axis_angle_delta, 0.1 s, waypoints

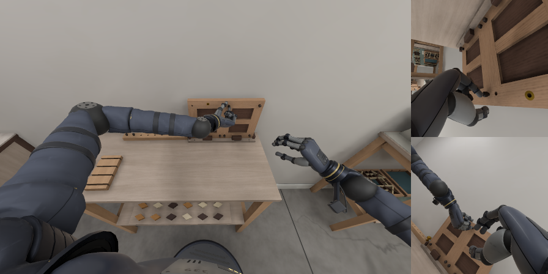R 477 -173 231, 47 73 -50, 27 42 87, 32, tips 15 24 124, 24 70 125, 6 70 126, -10 40 66, -22 39 60. L 659 28 253, 94 -20 27, -15 48 87, 11, tips 15 -29 124, 15 -65 126, 6 -44 74, -10 -41 66, -22 -39 60. Base. Head 12 47. Camera 128 17 617, 67 14 -73, 21 -98 0

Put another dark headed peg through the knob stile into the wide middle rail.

right position: 0.0 0.0 -0.1; rotation: -0.54 0.81 -0.21 0.2; gripper: 3.1; thumb: 0.0 0.1 0.0; index: 0.1 0.0 0.0; ring: 0.0 0.0 0.0; little: 0.0 0.0 0.0
left position: 0.7 0.1 0.0; gripper: 1.0; thumb: 0.0 0.0 0.0; index: 0.0 0.0 0.0; middle: 0.0 0.0 0.0; ring: 0.0 0.0 -0.1; little: 0.0 0.0 0.0
base: 0.0 0.0 -0.1
head: 0.1 0.0
